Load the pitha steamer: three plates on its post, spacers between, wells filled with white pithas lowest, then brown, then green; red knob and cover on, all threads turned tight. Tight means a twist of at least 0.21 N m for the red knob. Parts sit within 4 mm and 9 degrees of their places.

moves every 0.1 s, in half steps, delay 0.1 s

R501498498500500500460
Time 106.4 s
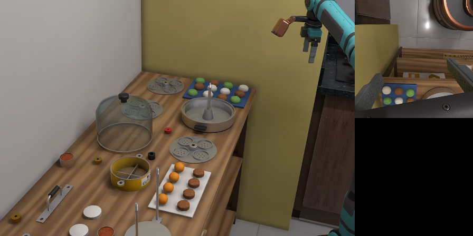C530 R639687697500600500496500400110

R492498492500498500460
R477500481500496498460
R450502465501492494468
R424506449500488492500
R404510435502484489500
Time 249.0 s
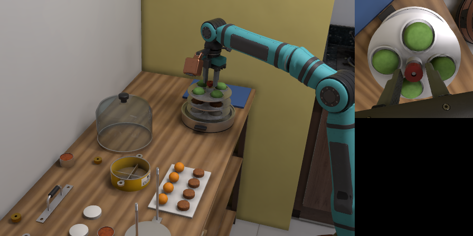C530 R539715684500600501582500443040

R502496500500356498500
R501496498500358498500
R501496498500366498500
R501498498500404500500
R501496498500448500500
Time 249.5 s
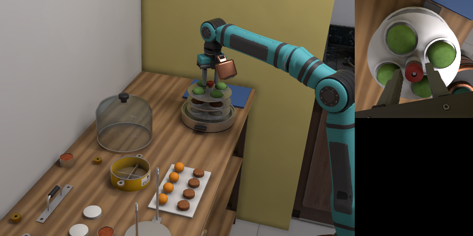C530 R539715684500600500592500540040

hold
hold
hold
hold
R501498498500500500482
hold
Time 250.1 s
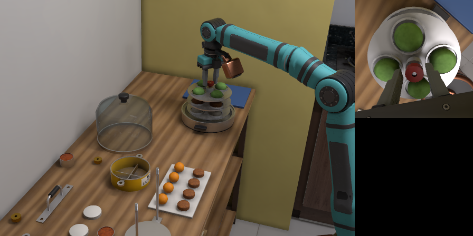C530 R539715684500600500585500553040

hold
R501498498
R501498498500526500500
R501498498500570500500
R501498498500612500500
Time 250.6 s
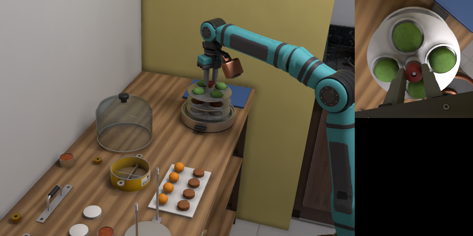C530 R539715684500600500588500547027

R501498498500634502500
R501498498500642502500
R501498498500642502500
R501498498500644502500
R501498498500644502500
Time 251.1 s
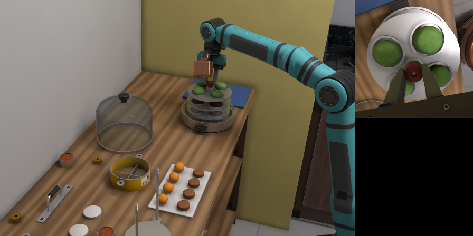C530 R539715684501600500589499455027

R501498498502644501500
R500498498502644501500
R500498498502644501500
R500498498502644501500
R500498498502644501500
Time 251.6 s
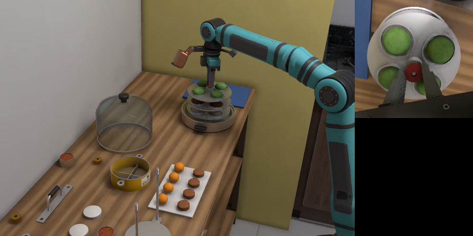C530 R539715684501600499506499400027

R501498498502644501500
R501498498502644501500
R501498498502644500500
R501498498502642500500
R501498498502642500500
